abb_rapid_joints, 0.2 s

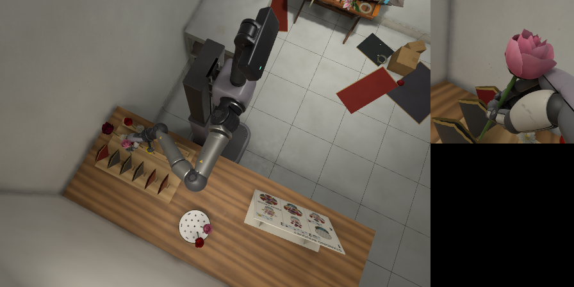R joints 130 81 -113 130 -16 68 126, -288 -445 259, -13 -66 -74, -97 -8 25, 0, tips 13 36 104, 17 45 105, 4 45 105, -11 40 102. Torso joints 829. Base. Camera 176 -488 1427, -10 21 -97, 90 44 1
MoveAbsJ [129.7,80.8,-113.3,130.2,-16.4,68.1,126.5], vmax, fine, tool0;
g_MoveTo 0.0;
Set_thumb [13.3,36.4,103.8];
Set_index [17.4,45.0,104.9];
Set_middle [3.5,44.9,104.9];
Set_ring [-10.8,39.7,102.1];
Set_torso [828.6];
Set_base [0.0,0.0,0.0];

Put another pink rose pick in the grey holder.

MoveAbsJ [130.3,66.5,-111.9,133.6,-23.6,63.0,118.2], vmax, fine, tool0;
Set_thumb [13.0,43.2,101.2];
Set_index [16.9,41.5,103.3];
Set_middle [3.8,41.9,103.7];
Set_torso [827.6];
